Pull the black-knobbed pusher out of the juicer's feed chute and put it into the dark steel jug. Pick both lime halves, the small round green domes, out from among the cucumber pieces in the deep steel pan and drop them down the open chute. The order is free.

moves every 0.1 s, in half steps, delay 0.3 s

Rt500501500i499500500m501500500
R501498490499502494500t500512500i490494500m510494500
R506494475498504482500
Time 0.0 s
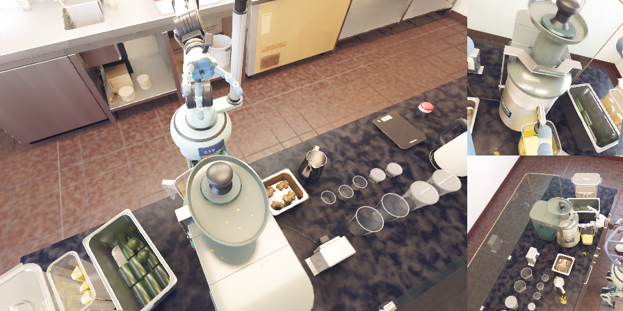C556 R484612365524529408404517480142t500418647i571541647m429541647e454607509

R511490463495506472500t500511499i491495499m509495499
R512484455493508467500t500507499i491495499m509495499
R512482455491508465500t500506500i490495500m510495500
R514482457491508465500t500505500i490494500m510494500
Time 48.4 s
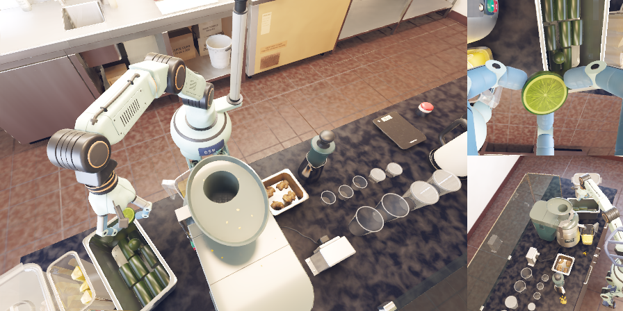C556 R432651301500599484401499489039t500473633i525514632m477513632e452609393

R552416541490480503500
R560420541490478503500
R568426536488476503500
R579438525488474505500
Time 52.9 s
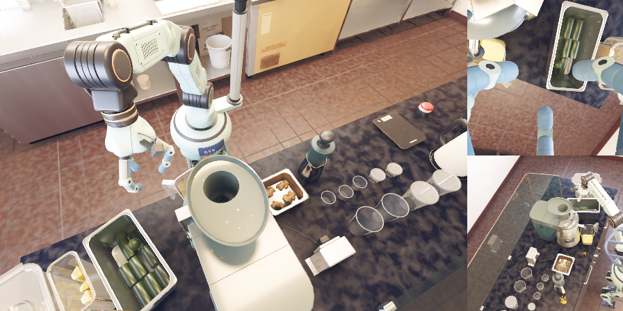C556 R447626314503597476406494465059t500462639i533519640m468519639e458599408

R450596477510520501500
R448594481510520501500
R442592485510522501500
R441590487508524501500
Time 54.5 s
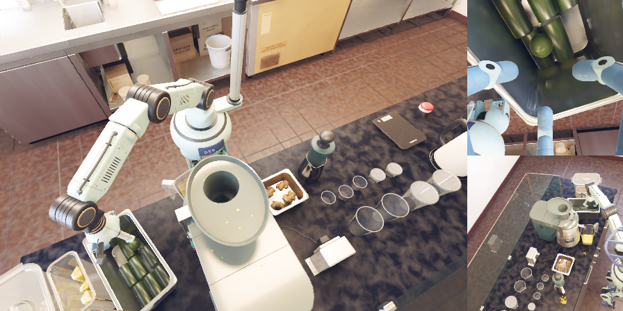C556 R402704302499600503403498526059t500462639i533519640m468519639e437628380

R502524502500502498500
R503552506498504498500
R503568508496506498500
R503572508
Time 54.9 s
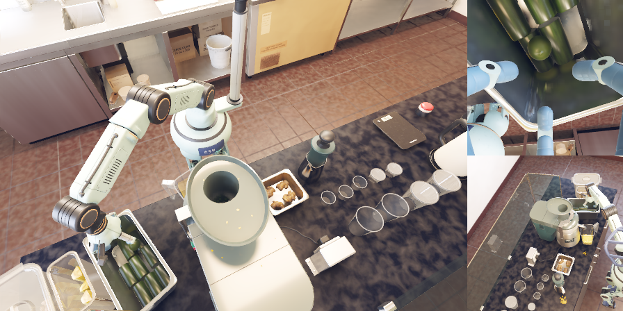C556 R402705302498600503404498526059t500462639i533519640m468519639e437628380

R503570508498504500500
R505564506498504500500
R502552504
R500540502498502498500
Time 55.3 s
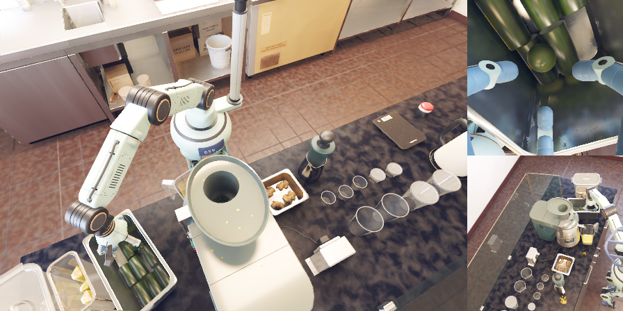C556 R403719304500600501404499530059t500462639i533519640m468519639e437629379

R500532500
R500528500
R500518500
R500510500t500502498i495497493m505497493
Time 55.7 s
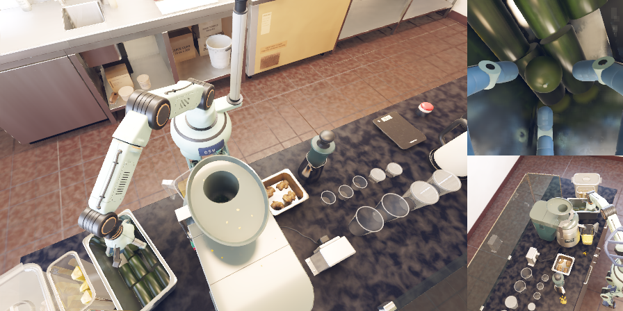C556 R404730305500600500405500532059t500462639i533519640m468519639e436632377

R500506500t500512493i490494493m510494493
Rt500511494i494496497m505497497
R500502500t500501499i499499501m500500501
R500502500t500494501i496498499m503498499
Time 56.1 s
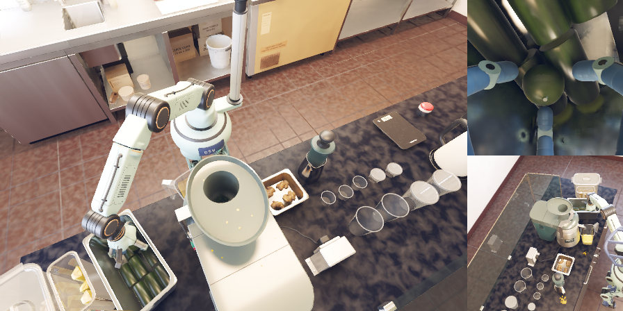C556 R404735305500600500405500532057t500463639i532518638m469518638e436633376

Rt500501501m503498498
Rt500498502i494497496m506497496
R496500496t500499500i499499499m502499499
R491500493t500502497
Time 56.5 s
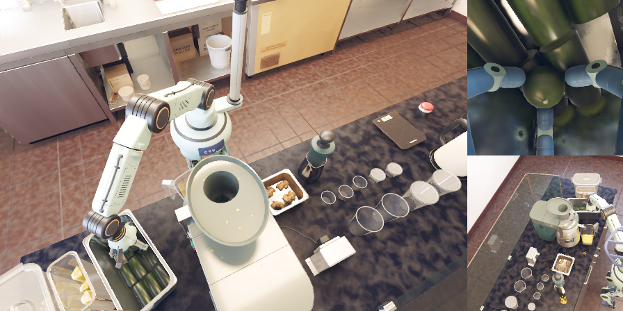C556 R404735305500600500405500532044t500469635i526515635m474515635e436634376

R489500491
R489500489t500504498
R489502491t500499500i498499499m502499499
R489502491t500501499i495497499m505497499
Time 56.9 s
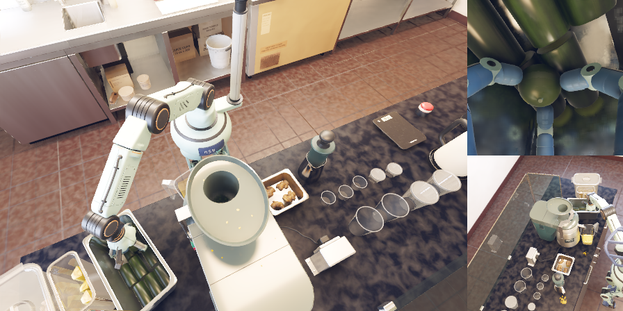C556 R403736304500600500405500532039t500468635i522512632m478513632e435634376

hold
Rm504498499
hold
hold
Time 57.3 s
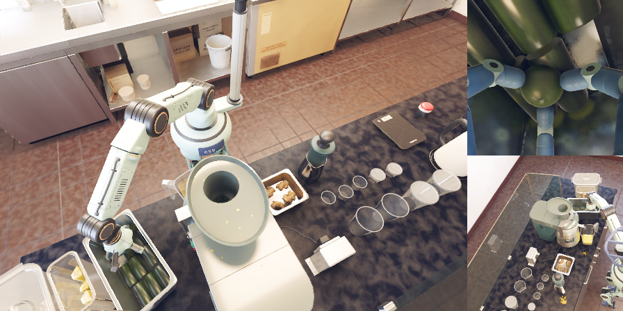C556 R400736302500600500405500532036t500470633i521512632m479512632e433637374

R498502496t500503499i495498498m504498498
R495502494i496498498
Rt500501500i499499500m501499500
Rt500499501i501501500m499501500
Rt500497504i503502500m497502500
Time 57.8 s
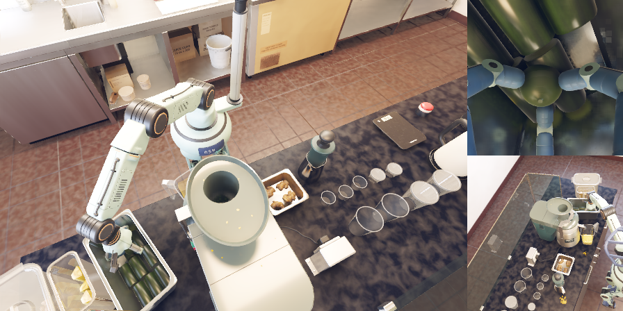C556 R400735301500600500405500532036t500470633i521511633m479512633e433638374

Rt500493508i505503500m495503500
Rt500491508i511506505m490506505
R500498500t500496502
Rt500498499i509506505
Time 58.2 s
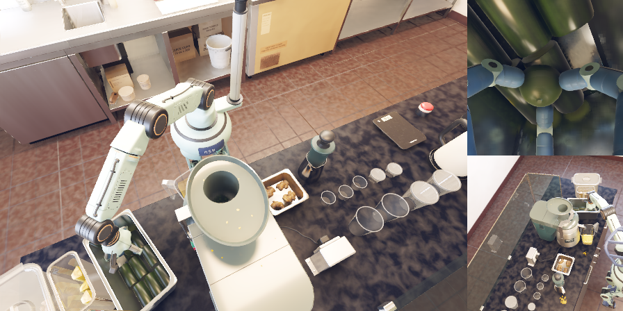C556 R400736301500600500405500532038t500469634i521512633m478512633e433638374

Rt500500498i506505503
Rt500501498i505504502
Rt500502498
R500500500t500501499i504503500
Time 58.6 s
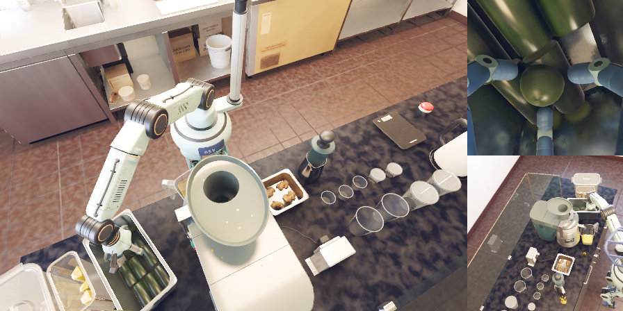C556 R400736301500600500405500532056t500462640i530516638m469518637e433638374

R504500502
R504502502i503502499
R502504502t500502498i496497494m506497495
R500504500t500511495i488492494m510495495
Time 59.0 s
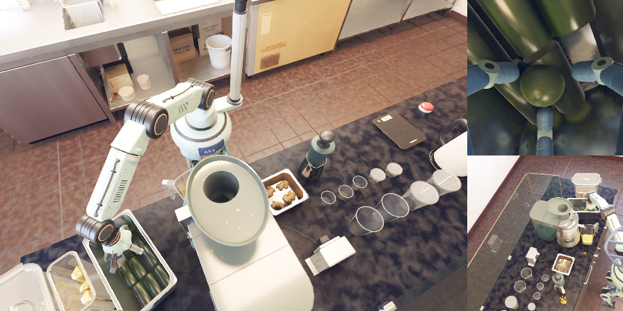C556 R400736301500600500405500532058t500464638i532519639m468518638e433638374

R500504500t500504499i495497500m503499500
R500504500t500503499i495497500m503498500
R500504500t500500498i497499499m502499498
Rt500505497i496498496m500499497
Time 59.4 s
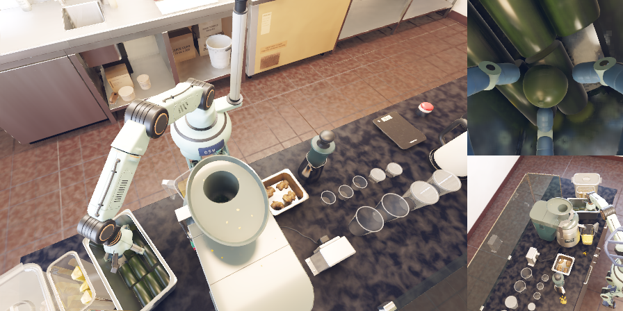C556 R400736301500600500405500532050t500467636i530517635m473516634e433638374

Rt500500498i500500497m503498498
Rt500498500i500500499m501499499
Rt500497501i495496498m504498499
Rt500500501i493495497m505497497
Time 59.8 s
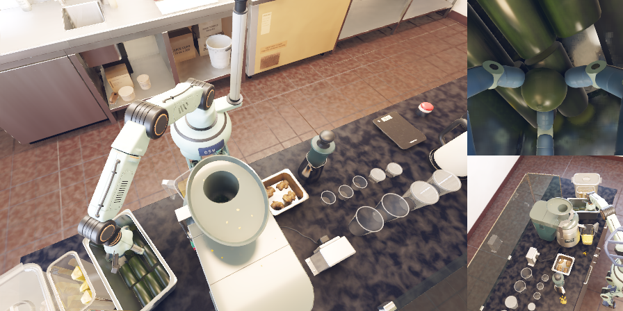C556 R400737301500600500405500532041t500471633i525515634m476514633e433638374

Rt500501500i493496497m505498498
Rt500503498
Rt500501499i498499500m502499500
Rt500499500i501500500m499500500
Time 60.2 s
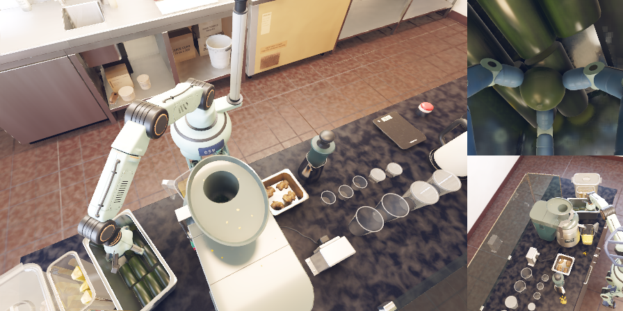C556 R400737301500600500405500532039t500469634i522513632m478512632e433638374

Rt500497503i503501500m498501500
Rt500497504i504502500m496502500
hold
Rt500500499i505503502m495503502
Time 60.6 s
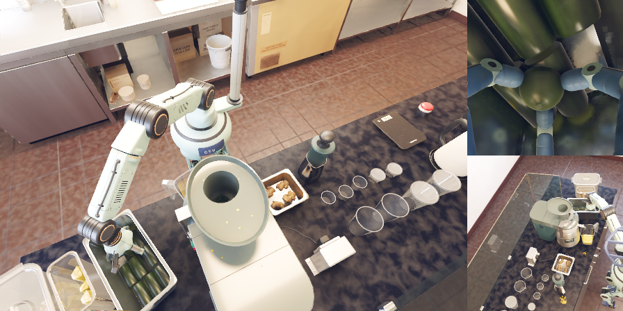C556 R400737301500600500405500532038t500469633i522513632m478512632e433638374

hold
hold
hold
Rm499501501
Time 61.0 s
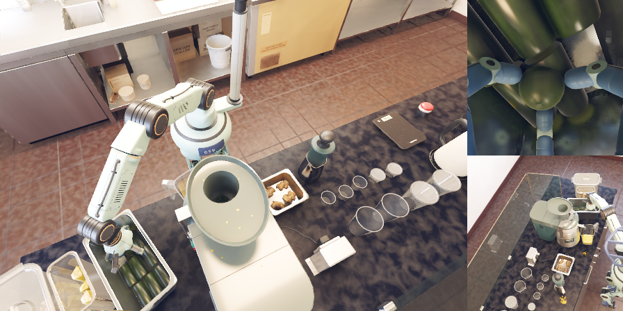C556 R400737301500600500405500532046t500466637i526515633m475514632e433638374

R500500500498500502500
R500500502496500504500
R502502502496500504500t500505498i496498499m504498499
R502504500
hold
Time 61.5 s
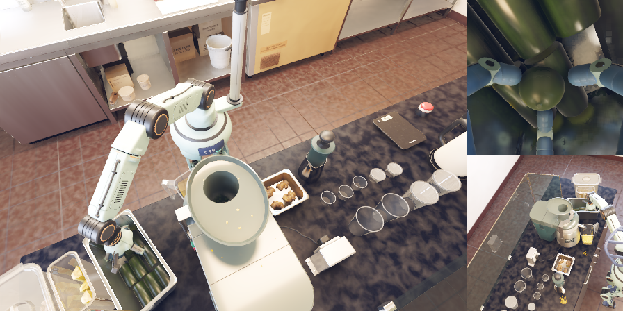C556 R400737301500600499405500532050t500467635i529516634m472516634e434638374

R498502500i495498499m504498499
R500502500t500498500i497498498m503498498
R500502500t500500499i495497497m505497497
Ri497498498m503498498
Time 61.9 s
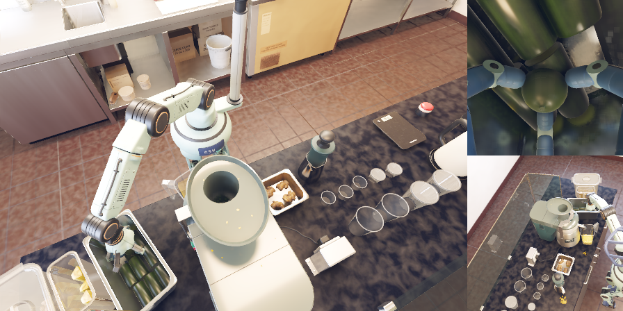C556 R401738301498600498405499532043t500471633i526515633m475514633e434637375

Rt500504499i495496499m505497499
Rt500505498
Ri495496499
Rt500503499i496497499m503498499
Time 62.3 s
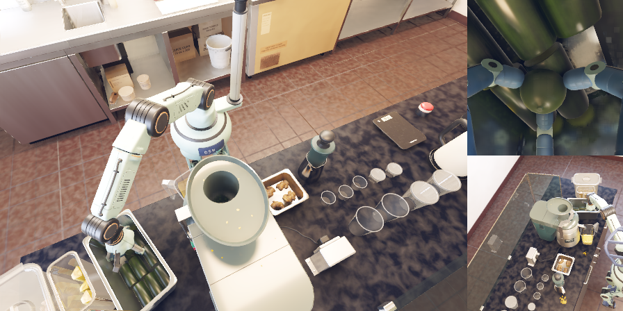C556 R400738301498600498405499532040t500470633i524514632m477513632e434637374

R500496500m504498498
R500486500
R500470500t500502499i497497499m503498499
R502458500
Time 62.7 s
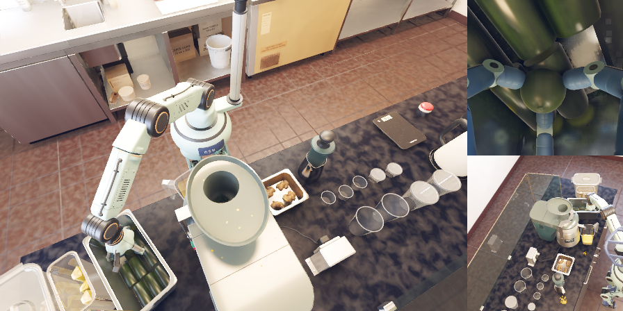C556 R400738301498600498405499532039t500471632i524513633m478512633e434637375

R504448498i497497498m502498499
R504438496502500500500
R504434496502500498500
R504434496502500498500
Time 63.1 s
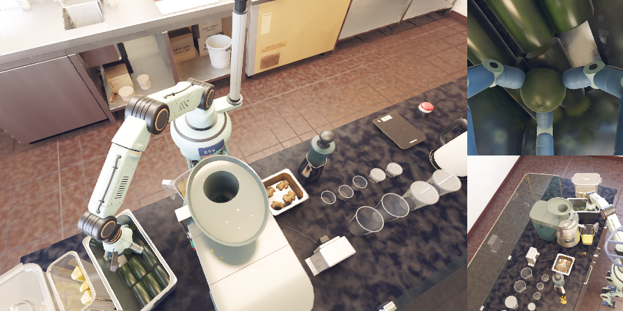C556 R401732301498600498405499532039t500470633i524513633m478512633e435634376

R502434496502500498500
R504432496
R504436498502500498500
R504444498
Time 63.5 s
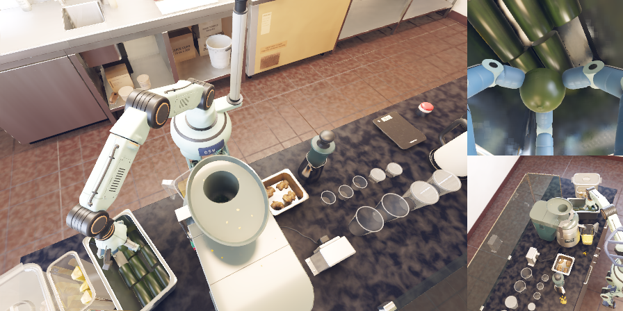C556 R401718300499600498405499532039t500470633i524513633m477512633e436630378

R502464498
R500484498502500500500
hold
R500502500
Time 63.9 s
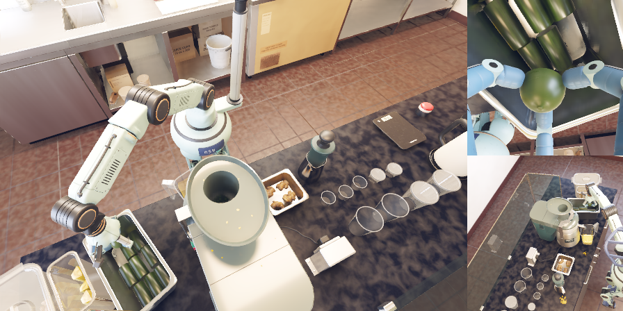C556 R402705300500600499405500532039t500470633i524513633m477512633e436628380

hold
R504482504500498500500
R513452507498494500500
R525424510496488500500
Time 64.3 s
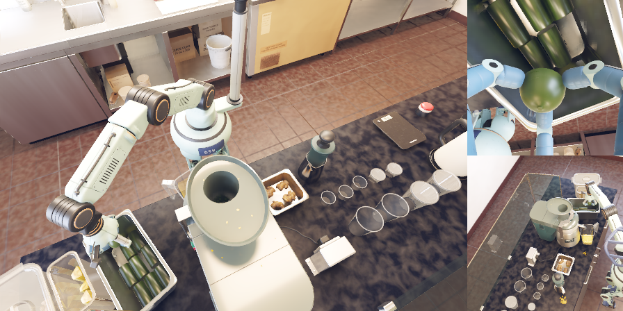C556 R402703300500600500405500532039t500470633i524513633m477512633e436628379

R537410515494482501500
R548406518494478501500
R556408515494476503500
R561412512492474503500
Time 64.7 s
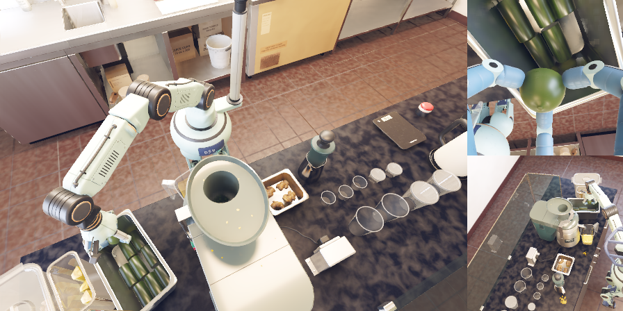C556 R405693301500600498404500527039t500470633i524513633m477512633e438624382

R565414512492472503500
R566412514492474503500
R564412514490474501500
R558410515490476501500
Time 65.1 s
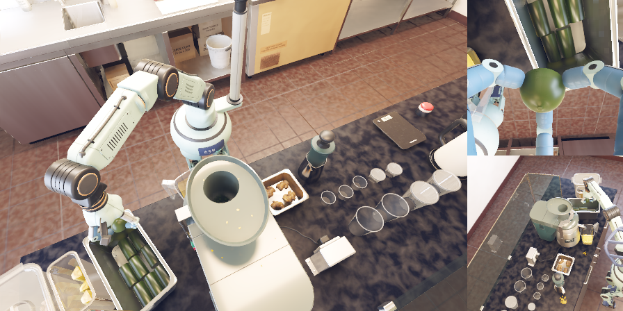C556 R416673303499600493400499510039t500470633i524513633m477512633e446613391

R552408519490478501500
R551408525490478501500
R549410530490478501500
R551410531490480501500
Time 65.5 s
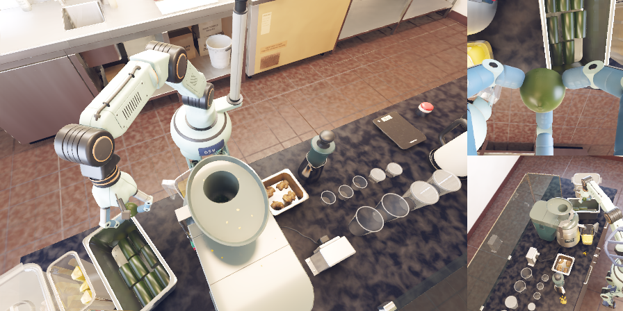C556 R430654306499599485401497490039t500470633i524513633m477512633e453605399

R555412531490480501500
R559416531490478501500
R567420528490476503500
R578432519488474503500
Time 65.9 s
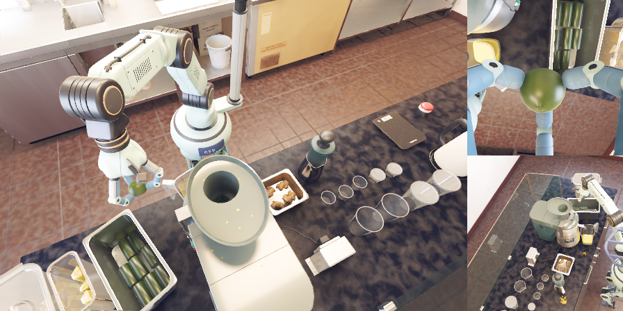C556 R441634312501597477403495475039t500470633i524513633m477512633e457599408

R589444506486472503500
R596462491488474505500
R600484477488476505500
R599504467490478503500m503498498
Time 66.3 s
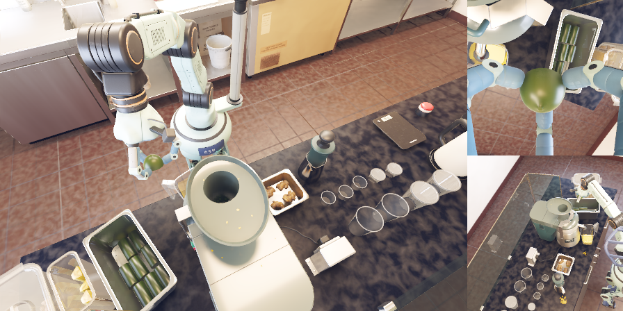C556 R456616317503595469410490458039t500470633i524513633m477512633e462596414

R597518463490480501500t500503499
R583528466492484501500i496497498m503497498
R558534475494488501500
R533528485t500502499i498498499m502499499
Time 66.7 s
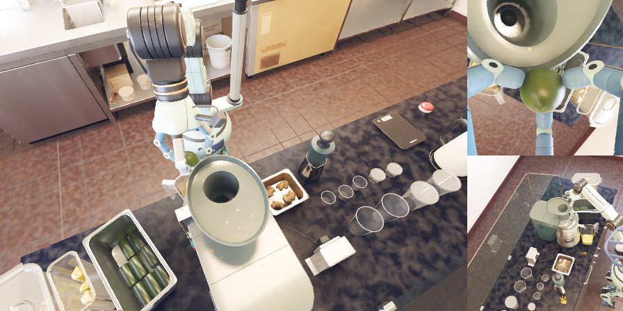C556 R478612313506592462419482444039t500470633i524513633m477512633e467597413

R512514495498498498500t500501500i500500501m500501500
R502502498t500498500i502501500m498502500
Rt500496501i504502500m496502500
R500500500t500493504i510506506m489506507
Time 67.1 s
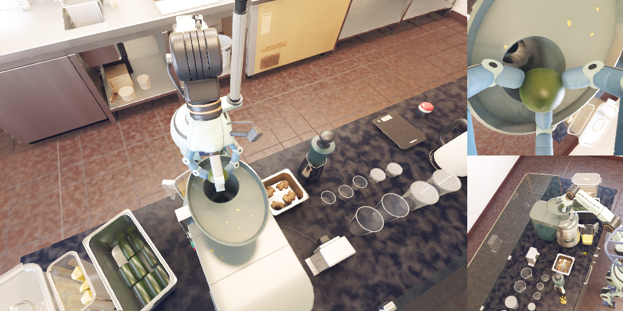C556 R491618308508591459425479438039t500470633i524513633m477511633e471598411

Rt500492508i509506508m490506508
Rt500495506i506504506m493505506
Rt500496504
Rt500500501
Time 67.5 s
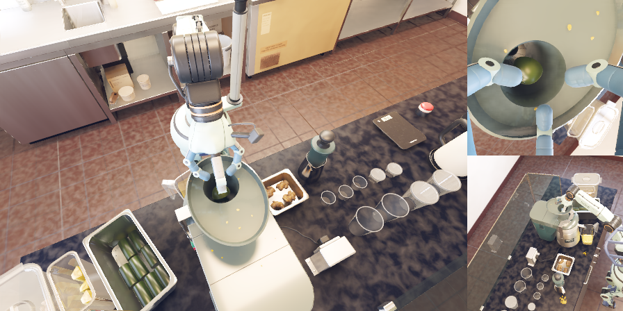C556 R492618307509591459425479438048t500466634i528515635m473514634e471598411

Rt500499501
Rt500501499
hold
hold
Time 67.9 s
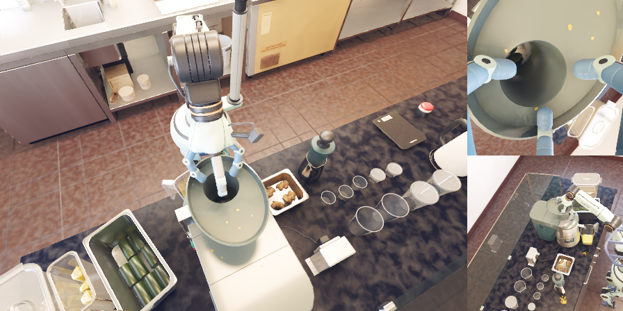C556 R492618307509591458425479438062t500460641i534519641m466519640e471598411

hold
R496476518t500488506i510506506m490506506
R492452541496500498500t500486506i511507506m488507506
R484446570488500497500m490506505
